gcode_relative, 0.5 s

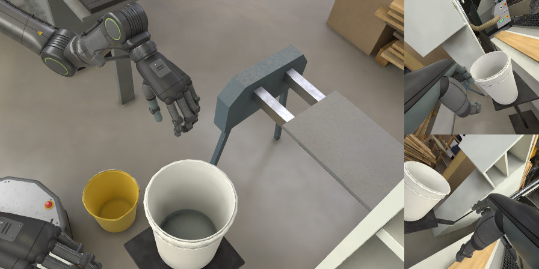R 681 -409 1377, 33 -18 -93, 94 -2 34, 114, tips 18 -13 147, 25 124 148, 5 125 149, -15 125 145, -33 123 122. L 815 -42 1356, 17 -19 -97, -78 57 -25, 56, tips 18 -19 148, 25 -92 149, 5 -93 149, -15 -94 145, -33 -95 130. Camera 916 -605 2131, -2 57 -82, 99 12 6

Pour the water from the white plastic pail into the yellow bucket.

T1 G91 G1 X-0.1 Y-0.3 Z0.0
T2 G91 G1 X0.6 Y-70.3 Z-1.5 A0.5 B-2.9 C-3.3 S56.1
